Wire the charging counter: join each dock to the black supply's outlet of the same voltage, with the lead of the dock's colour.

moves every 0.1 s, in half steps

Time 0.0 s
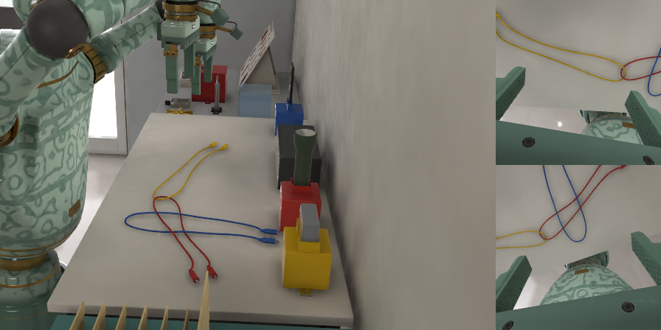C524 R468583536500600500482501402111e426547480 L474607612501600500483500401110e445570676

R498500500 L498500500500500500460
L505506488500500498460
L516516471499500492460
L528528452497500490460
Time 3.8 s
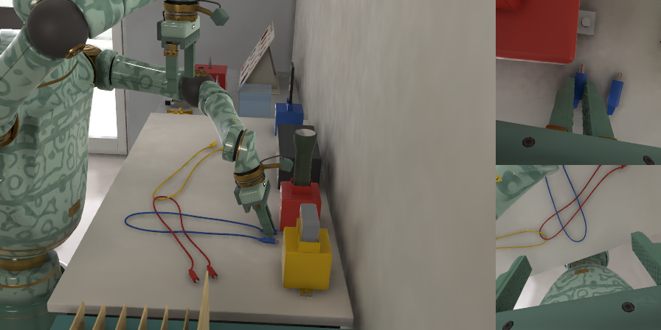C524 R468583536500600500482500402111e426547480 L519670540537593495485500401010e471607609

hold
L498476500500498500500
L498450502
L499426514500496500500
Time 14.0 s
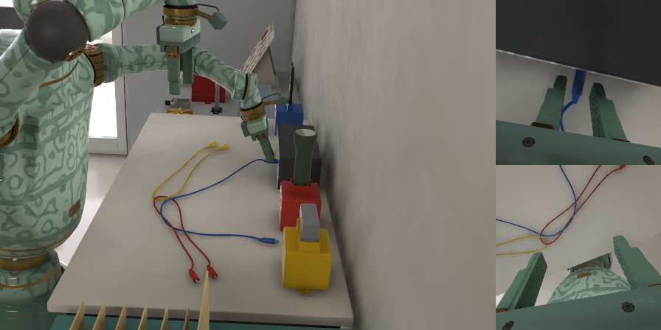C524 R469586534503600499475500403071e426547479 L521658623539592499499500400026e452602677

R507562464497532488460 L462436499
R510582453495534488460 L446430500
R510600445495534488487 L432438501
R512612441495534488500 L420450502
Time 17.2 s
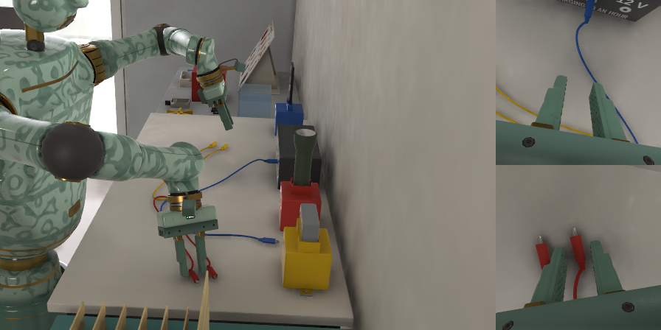C524 R479669493515593465409500459027e435589457 L492637623538592499499499400026e438593688

R500508500
hold
hold
R498498500500500500473
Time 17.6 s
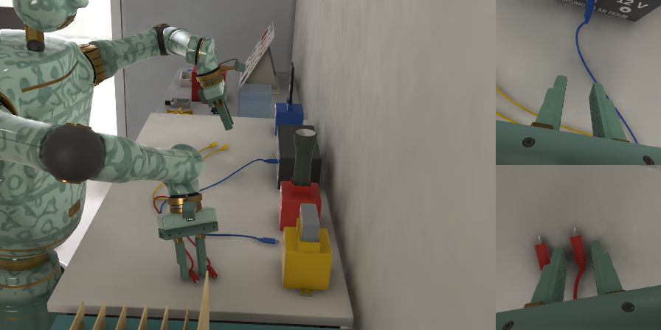C524 R479669493515593465409500459027e435590457 L492637623538592499499499400026e438593688

hold
hold
hold
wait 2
R500476500500496500500
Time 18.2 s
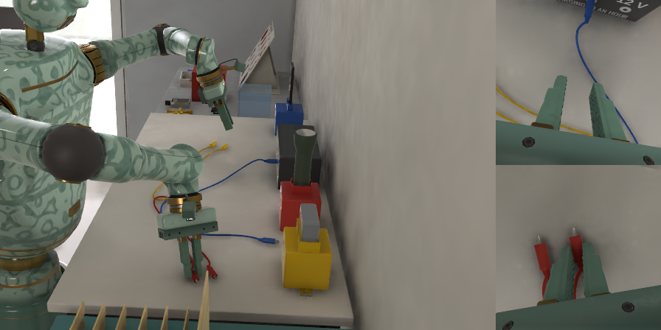C524 R479669493515593466409500459011e435589457 L492638623538592499499499400026e438593688

R502450502500490500500
R509428513500476500500
R518420531500460500500e490456501
R540440559500452500500e512476525
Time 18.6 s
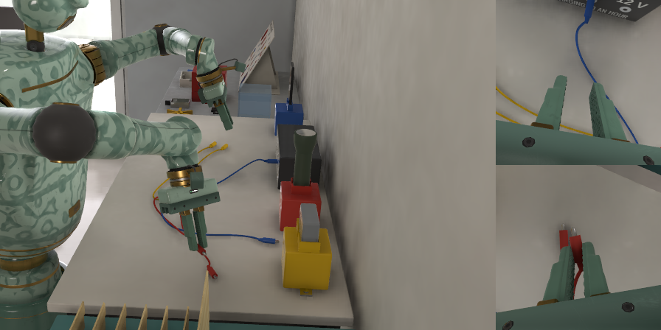C524 R482654498523593470420500439011e433581457 L492637623538592499499499400026e438593688

R558472585500450500500e534490551
R565492599500450500500e543498565
R566500603500450498500e541510565
R566502603502450498500
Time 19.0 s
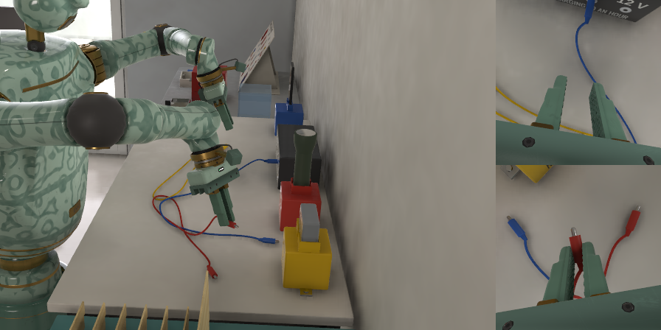C524 R496652520532593480449499414011e441581470 L492637623538592499499499400026e438593688

R565504599502448498500
R558504587500448498500
R547502574500450498500
R534502555502454498500 L498498500
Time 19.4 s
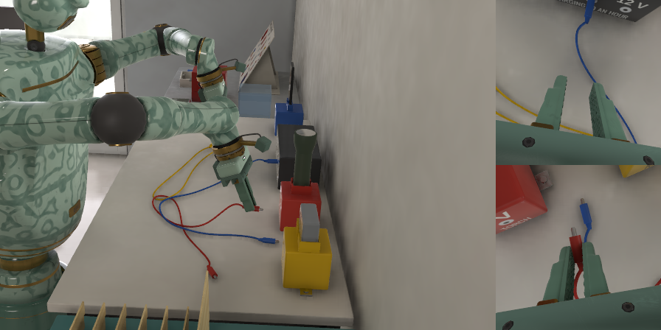C524 R508652537537593493484499401011e447584483 L492638623538592499499499400026e438593688

R523502536502460498500
R513500517502476498500
R504500506
hold
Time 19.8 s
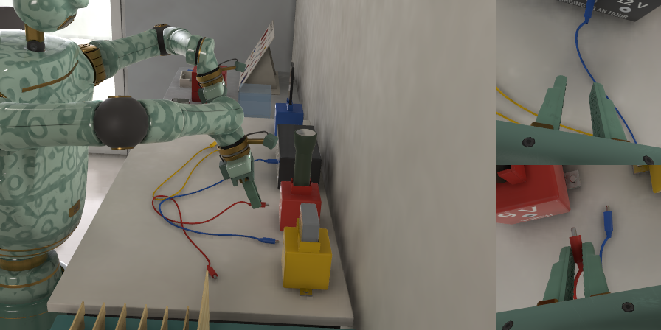C524 R511653541539592500499500400011e448586484 L492637623538592499499499400026e438593688

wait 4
R498500498
hold
hold
hold
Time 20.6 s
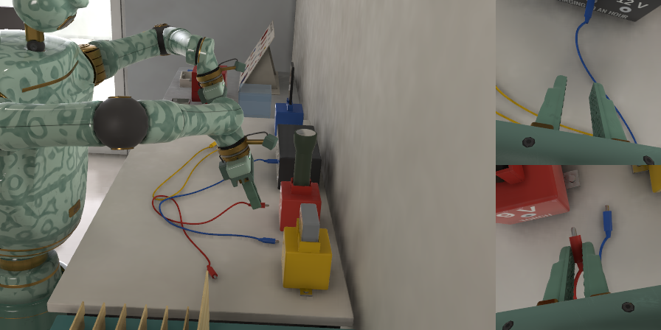C524 R511653541539592500499500400011e448586484 L492637623538592499499499400026e438593688

R502512526
R506528551
R511534561
R514530557
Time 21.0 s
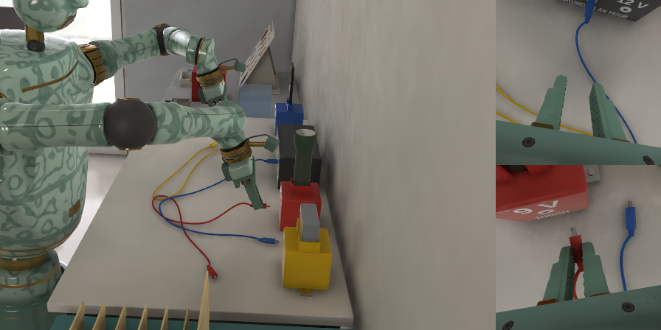C524 R512658549538592499498500400011e450590493 L492637623538592499499499400026e438593688

R517520537
R521508518
R520502505
R518500501
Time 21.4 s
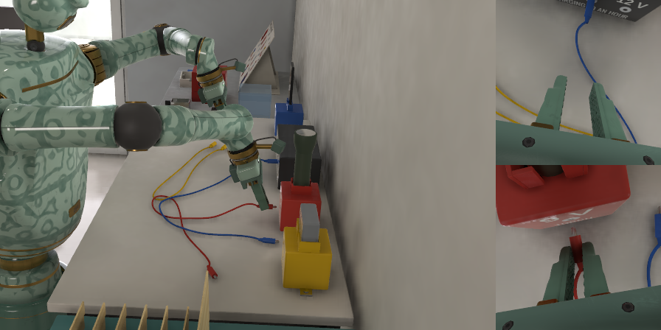C524 R517661554538592499498500400011e452594500 L492637623538592499499499400026e438593688

R516498499500502500500
R516498499
R518498499
R526500498
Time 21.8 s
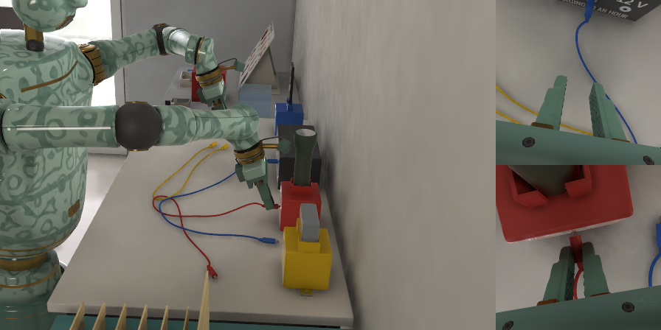C524 R520661554537593499497500400011e452595503 L492637623539592499499499400026e438593688

R528502498
R528500498
R530500498
hold
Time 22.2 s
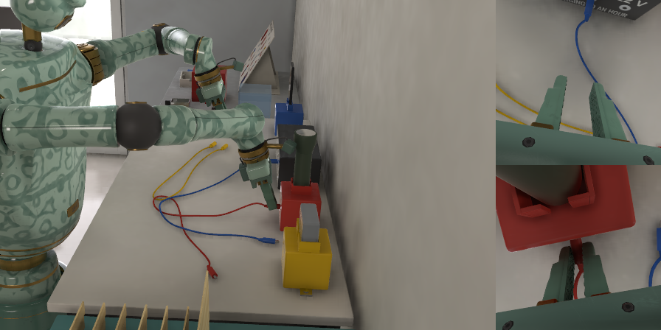C524 R521661554535594499497500400012e452596506 L491637623539592499499499400026e438593688

hold
hold
R512500499
R500500498
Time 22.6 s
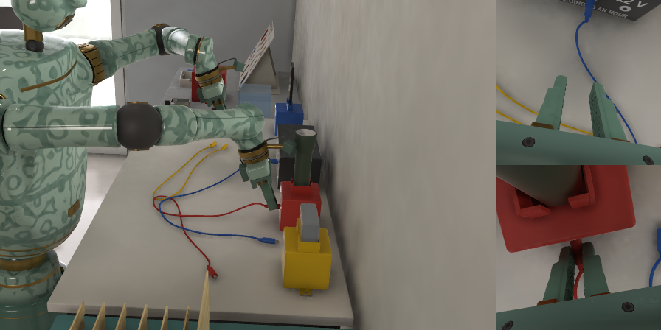C524 R521661554536593499497500400011e452596506 L492637623539592499499499400026e438593688

R498500500
R498500500500498496500
hold
hold
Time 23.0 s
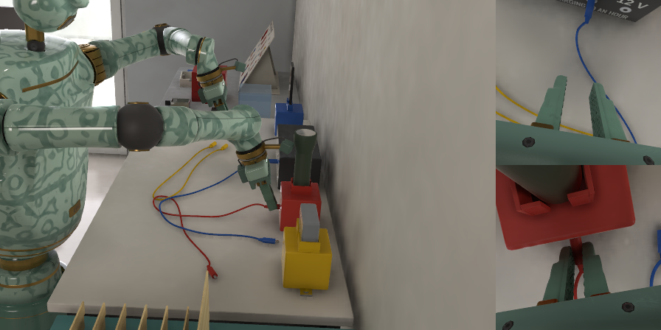C524 R521661554539592499498500400011e452595503 L492637623538592499499499400026e438593689

R500500500500500500516
hold
hold
R498498500
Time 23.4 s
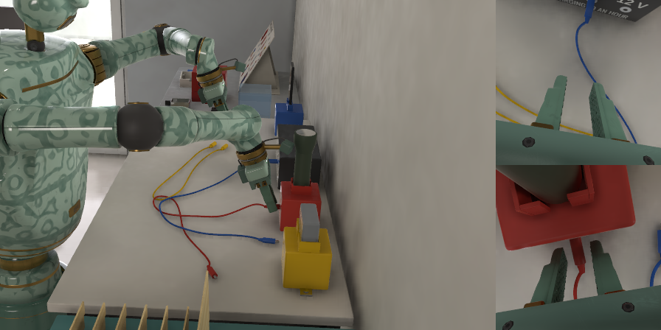C524 R521661554539592499498500400027e452595503 L492637623538592499499499400026e438593688

R496494500 L500500496
R492476499 L504502478500502500500
R482456497 L509504455500504500500
R467438484 L517508429502504500500e560482448
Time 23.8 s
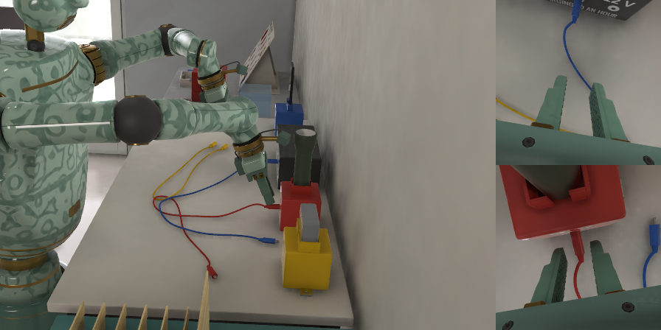C524 R518655554539592499498500400027e451591501 L494638617538592498497499400026e442593685

R453428464 L523510407502504500500
R439434435 L526512390500504500500
R426444410e464456387 L529514378498504500500
R423452398e453464382 L532516372498504500500
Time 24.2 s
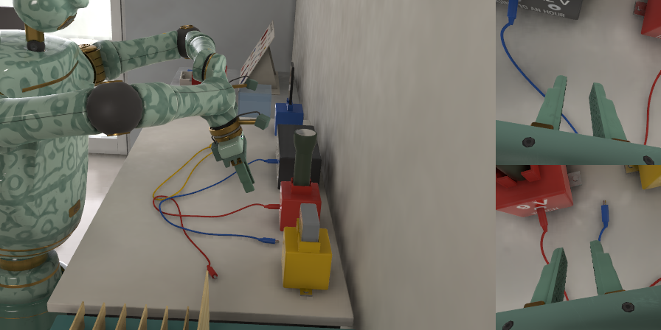C524 R504641539539592500498500400027e446579483 L500642592538593498494500400026e459590667

R422458394 L532516372500504500500
R420458394 L531514374
R420458394 L529516374498504500500
R422460392 L532516372
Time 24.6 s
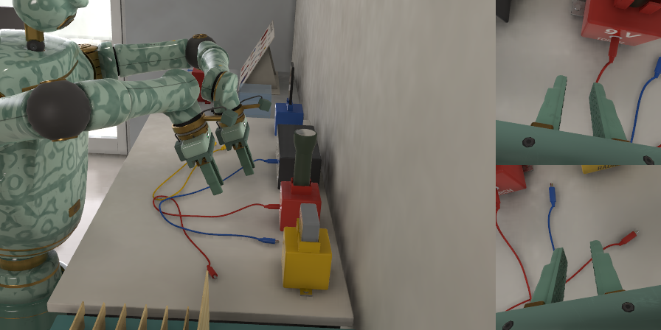C524 R487632516540592500498501400027e431573458 L508645564537593497492500400026e470590640

R422460394 L532516372498504500500
R424460396 L531522376498506498500
R427462402 L529530386498506498500
R438468417 L523540407
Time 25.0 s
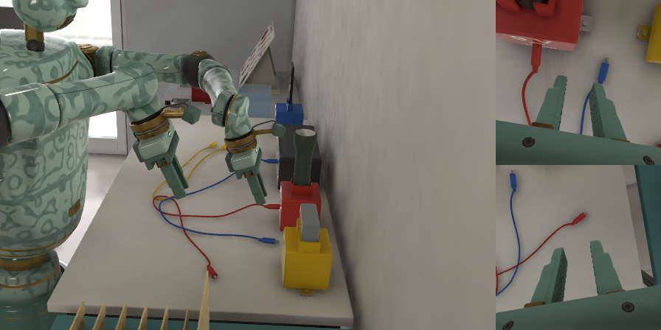C524 R471624494540592500498501400027e408572440 L514651538537593496489501401026e472596613

R449474432 L517548433498504500500
R462480451 L511544459
R474486466 L508534475498504498500
R487492483 L505518490
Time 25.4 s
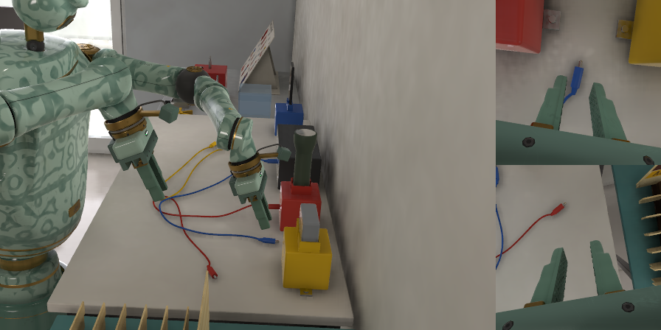C524 R464620485539592500498501400027e394576433 L516660530537593495486500401026e469602600

R494496494
hold
hold
L502520500
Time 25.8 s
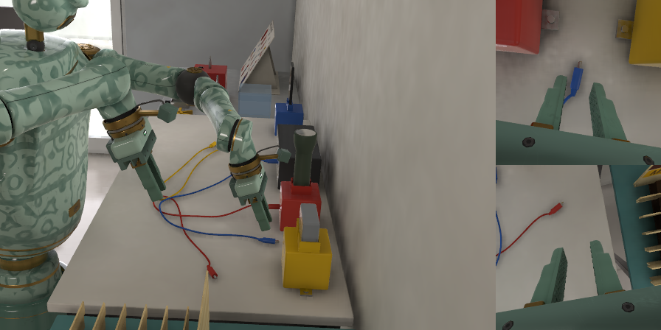C524 R464620484539592500498500400027e393576433 L516660530537593495486500401026e469603600

R500500502 L504540498
L504540500500502500500
L502530500
R498498500 L500520500
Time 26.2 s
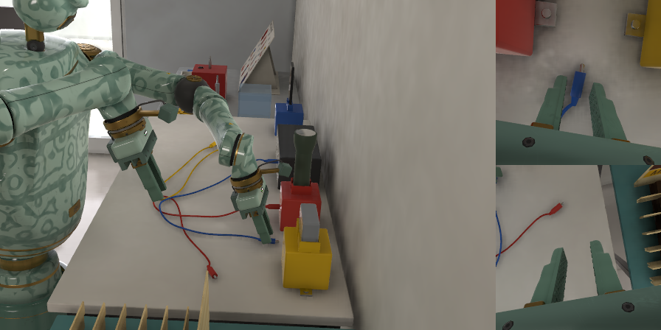C524 R464620485539592500498500400027e394576433 L517669530537593494485500401026e468608599

L498512500
hold
hold
L500498500
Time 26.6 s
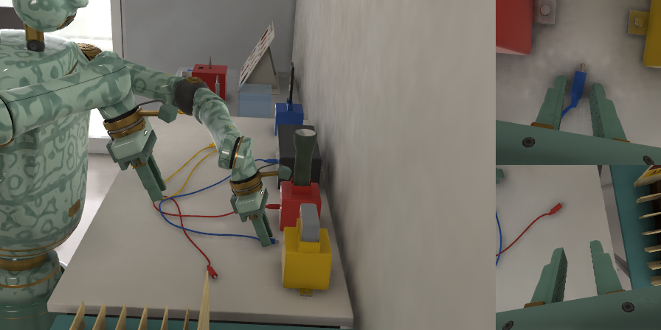C524 R464620484539592500498500400027e393576433 L517670530537593494485500401026e468609599

L500498500500500500473
hold
hold
hold
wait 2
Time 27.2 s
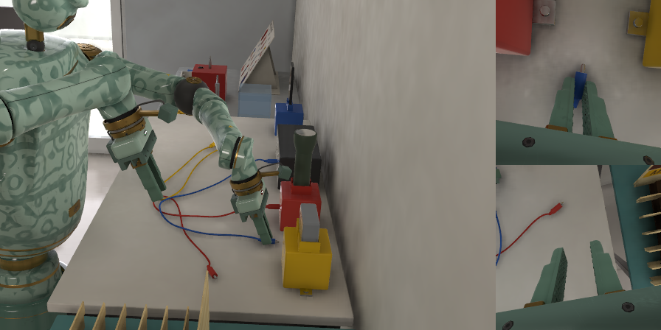C524 R464620484539592500498500400027e393576433 L517670530537593494485500401010e468609599

L492478501500498500500
L482452503
L475428512500498500500
L470418528
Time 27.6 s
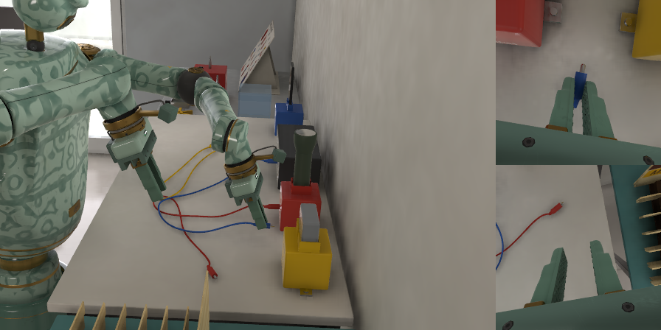C524 R464620484539592500498500400027e393576433 L514661531537593494486500401010e470604602

L477434568502498500500
L488458609502496500500
L496480630500496502500
L502494637e498488628
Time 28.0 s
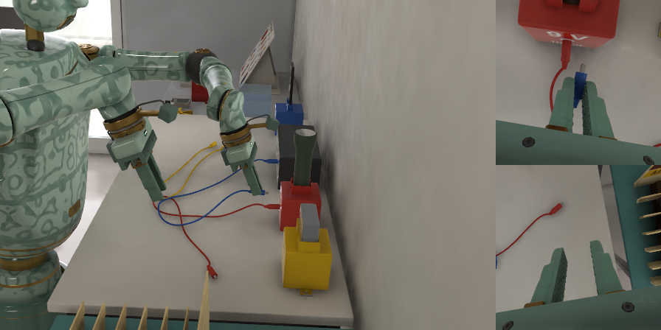C524 R464620485539592500498500400027e393576433 L511651554538592495488499401010e473597624

L504502637502496502500
L504502637
L502502639
L502502639500498500500
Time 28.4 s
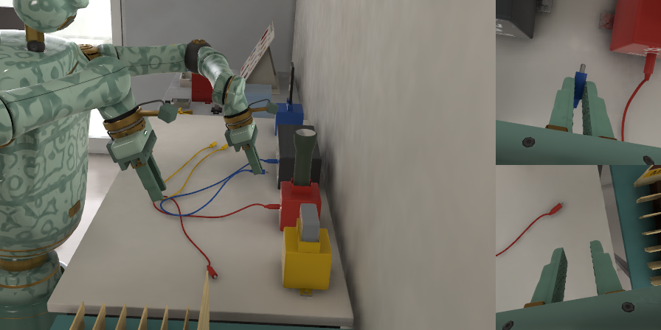C524 R464620484539592500498500400027e393576433 L512651584538593496490500401010e468597651

L504502637500496500500
L504502637
L504502637502496502500
L502502637
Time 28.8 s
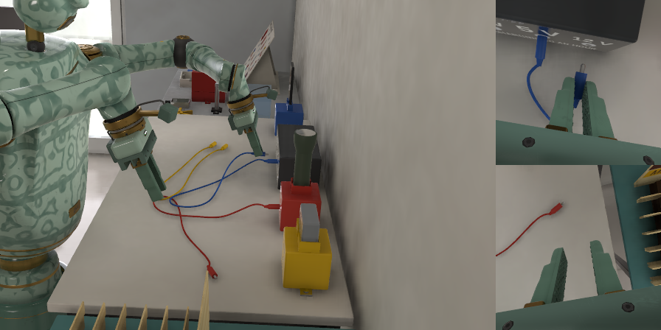C524 R464620485539592500498500400027e393576433 L513651614537593497492500400010e454599674

L502500635500498500500
L504500635500498498500
L504500635502496500500
L504500633
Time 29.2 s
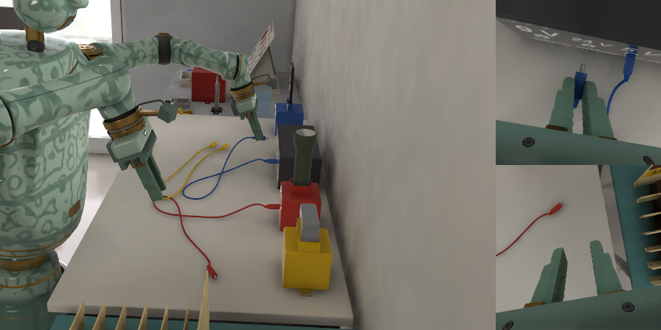C524 R464620485539592500498500400027e393576433 L514652644537593498494500400010e438600689

L502500631500498500500
L504500633500498498500
L504500631500496498500
L503500623
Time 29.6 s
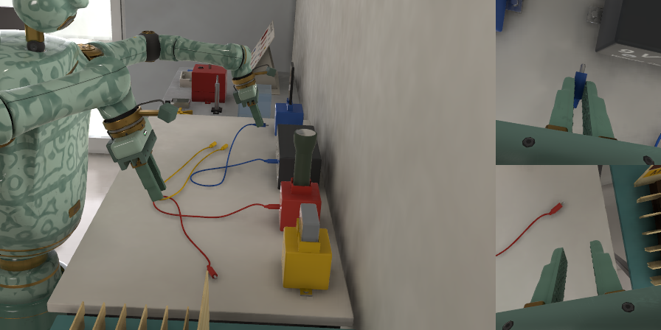C524 R464620485539592500498500400027e393576433 L515652672538593498496499400010e426601696

L502500604500498500500
L502498586502498500500
L501498564502496500500
L501500542
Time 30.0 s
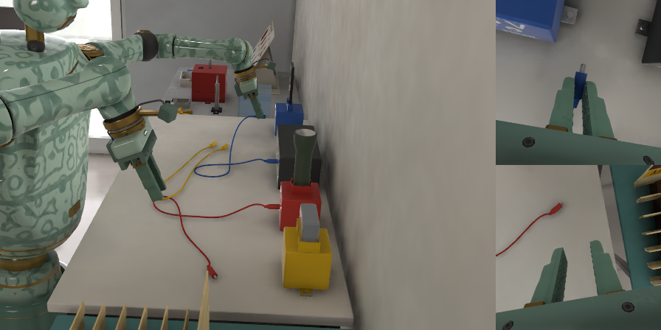C524 R464620485539592500498500400027e393576433 L515652690537593499498500400010e422600697

L501500520
hold
L500498500
hold
L500500504
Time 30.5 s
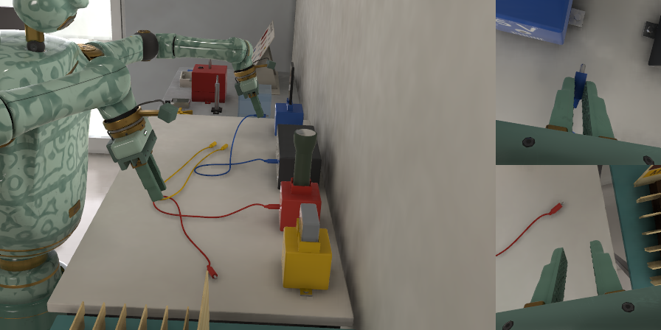C524 R464620485539592500498500400027e393576433 L515652691537593499498500400010e422601697

L500510524
L501522546
L501532564500498498500
L502536574
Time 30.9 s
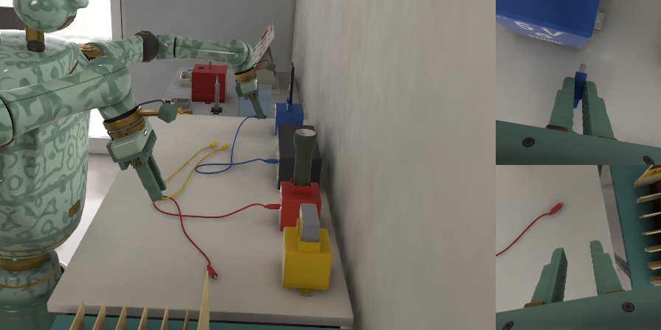C524 R464620485539592500498500400027e393576433 L516657700537593499499500400010e423601697

L507528563e517502493
L513518541e523496492
L516508521e525500490
L518502507
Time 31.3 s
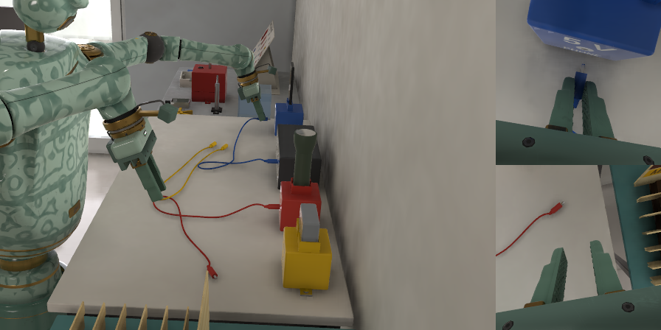C524 R464620485539592500498500400027e393576433 L518661710538593500499500400010e427602695

L516500501
L516498501
L516498499
L516498499
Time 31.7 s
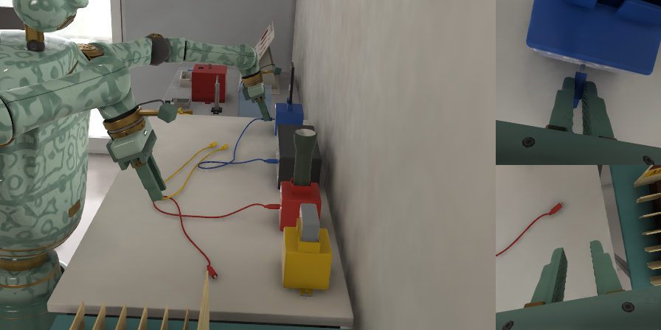C524 R464620485539592500498500400027e393576433 L522662711537593500499500400010e431602693

L518498497
L524498498
L526498500
L526498500
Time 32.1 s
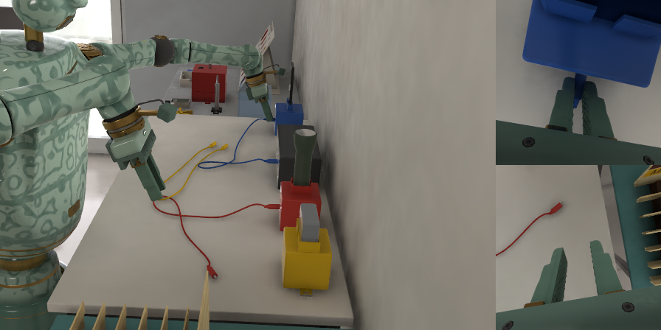C524 R463620485539592500498500400027e394576433 L524662711535594500498500400010e435603690

L526498500
hold
hold
L510498499
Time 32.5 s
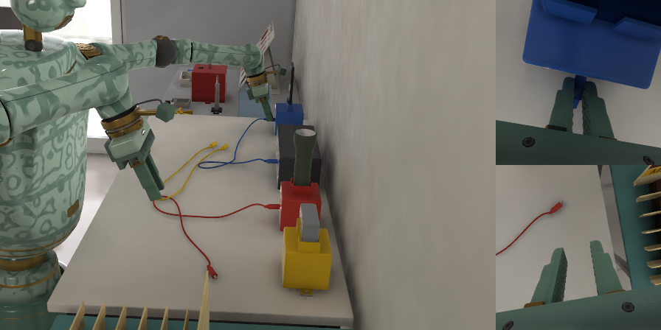C524 R463620485539592500498500400027e394576433 L524662711534594500498500400010e437603689

L498498500
L496496498
L498496498
L500496496498500498500
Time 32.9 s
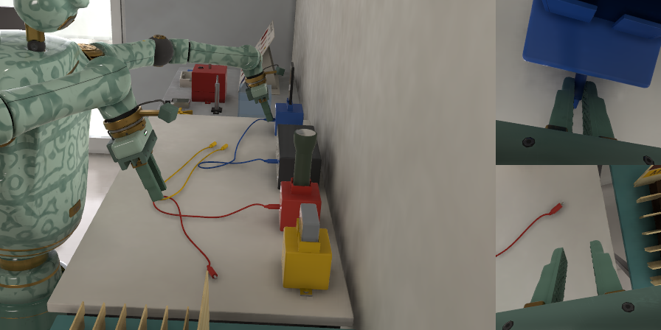C524 R464620485539592499498500400027e393576433 L524662711537593500499501400010e434603692

hold
L498496496498500500516
L498496498
hold
